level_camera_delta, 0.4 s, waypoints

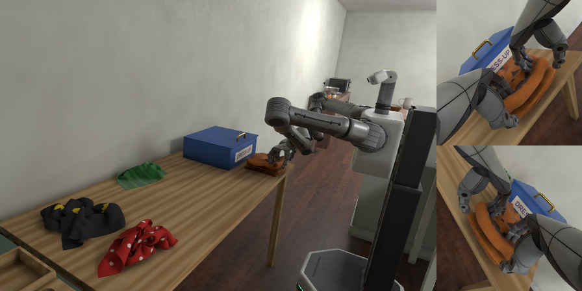R 438 573 1628, -6 100 3, -99 -6 8, 51, tips 13 17 134, 25 84 136, 7 85 135, -11 85 132. L 379 574 1523, -6 100 3, 66 7 -75, 52, tips 13 -17 134, 25 -86 135, 6 -85 135, -12 -85 131. Base. Camera 1426, 2 31 95, 100 -7 0

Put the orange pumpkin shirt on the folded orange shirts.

R508498498499500498501t500500500i500500500m500500500r500500500 L507498494500500498499t500500500i500502501m500500500r500500500 B500500500
